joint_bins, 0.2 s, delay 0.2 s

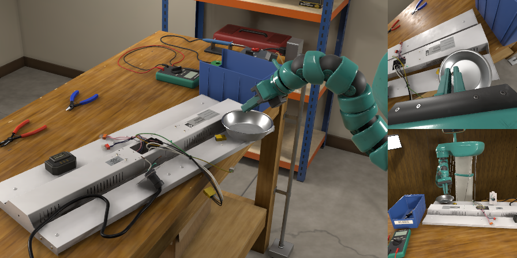R joints -46 16 13 28 25 -39 -150, 619 259 111, 52 45 -73, 48 -86 -19, 7. Torso joints 642. Camera -632 850 808, 82 -29 -49, -31 -95 3

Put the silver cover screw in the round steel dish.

104 128 164 123 184 136 150 1 124
